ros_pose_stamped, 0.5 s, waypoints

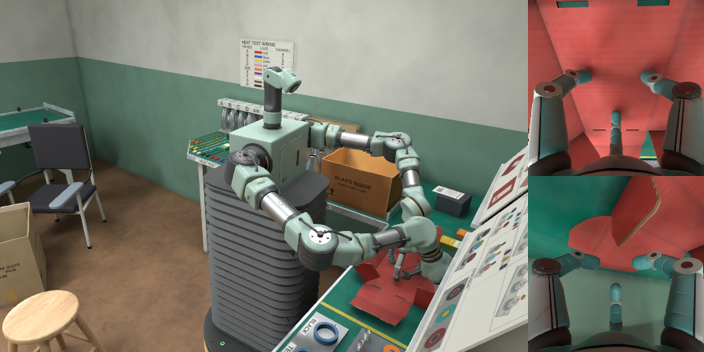R 689 -104 78, 49 24 -84, 2 96 29, 48, tips 0 -32 133, 28 16 133, -28 16 133. L 533 13 17, -1 -1 -100, 91 41 -1, 82, tips 0 48 147, 42 -23 146, -45 -26 147. Base. Camera 650 -1070 801, -48 77 -41, 85 53 1
right_pose: {position: {x: 0.6887, y: -0.1039, z: 0.0784}, orientation: {x: 0.048, y: 0.958, z: 0.138, w: 0.248}}
right_gripper: {position: 0.0481}
right_thumb: {thumb_x: 0.0000, thumb_y: -0.0322, thumb_z: 0.1328}
right_index: {index_x: 0.0278, index_y: 0.0163, index_z: 0.1329}
right_middle: {middle_x: -0.0276, middle_y: 0.0157, middle_z: 0.1328}
left_pose: {position: {x: 0.5333, y: 0.0133, z: 0.0173}, orientation: {x: -0.544, y: -0.839, z: 0.005, w: 0.000}}
left_gripper: {position: 0.0824}
left_thumb: {thumb_x: 0.0000, thumb_y: 0.0480, thumb_z: 0.1467}
left_index: {index_x: 0.0416, index_y: -0.0230, index_z: 0.1463}
left_middle: {middle_x: -0.0453, middle_y: -0.0258, middle_z: 0.1469}
base: {forward: 0.0000, left: 0.0000, turn_left: 0.000}

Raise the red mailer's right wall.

right_pose: {position: {x: 0.6899, y: -0.1050, z: 0.0769}, orientation: {x: 0.048, y: 0.958, z: 0.138, w: 0.247}}
right_gripper: {position: 0.0483}
right_thumb: {thumb_x: 0.0000, thumb_y: -0.0322, thumb_z: 0.1327}
right_index: {index_x: 0.0273, index_y: 0.0163, index_z: 0.1323}
right_middle: {middle_x: -0.0272, middle_y: 0.0156, middle_z: 0.1325}
left_pose: {position: {x: 0.5303, y: 0.0109, z: 0.0004}, orientation: {x: -0.544, y: -0.839, z: 0.000, w: 0.001}}
left_gripper: {position: 0.0632}
left_thumb: {thumb_x: 0.0000, thumb_y: 0.0432, thumb_z: 0.1460}
left_index: {index_x: 0.0356, index_y: -0.0208, index_z: 0.1457}
left_middle: {middle_x: -0.0365, middle_y: -0.0208, middle_z: 0.1460}
